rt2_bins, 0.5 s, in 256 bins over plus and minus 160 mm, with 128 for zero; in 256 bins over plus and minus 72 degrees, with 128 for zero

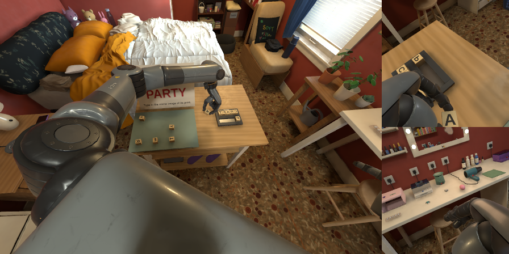R 420 -409 1080, 76 -4 -65, -10 -99 -6, 96, tips 17 -13 122, 29 106 123, 6 107 125, -18 107 121. L 572 163 888, -38 28 -88, -28 87 40, 12, tips 16 -27 123, 25 -65 125, 6 -45 64, -14 -42 57. Base. Head 27 58. Camera 112 32 1449, 48 25 -84, 46 -89 0

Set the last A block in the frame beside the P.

0 128 128 128 128 128 128 0 128 128 128 128 128 128 128 128 128 128 128 128 145 90 125 118 131 190 255 128 128 128 128 128 128 128 128 128 128 128 128 128 128 128 128 128
